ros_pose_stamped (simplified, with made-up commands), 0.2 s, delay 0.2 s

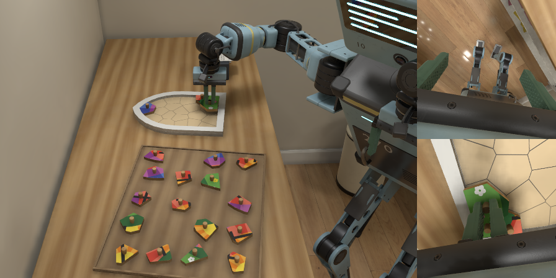R 236 -626 54, 0 0 -100, 73 -68 0, 11. L 350 107 289, 0 0 -100, 0 -100 0, 110. Base. Camera 1142 413 915, -52 -61 -60, -75 66 -1
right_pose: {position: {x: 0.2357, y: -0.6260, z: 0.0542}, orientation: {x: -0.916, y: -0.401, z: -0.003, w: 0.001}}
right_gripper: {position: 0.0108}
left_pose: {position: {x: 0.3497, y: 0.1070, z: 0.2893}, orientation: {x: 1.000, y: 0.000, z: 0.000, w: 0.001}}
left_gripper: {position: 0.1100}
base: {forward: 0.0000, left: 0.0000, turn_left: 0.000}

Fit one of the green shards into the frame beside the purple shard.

right_pose: {position: {x: 0.2371, y: -0.6259, z: 0.0485}, orientation: {x: -0.916, y: -0.401, z: -0.003, w: 0.001}}
right_gripper: {position: 0.0070}
base: {forward: 0.0001, left: 0.0000, turn_left: 0.000}
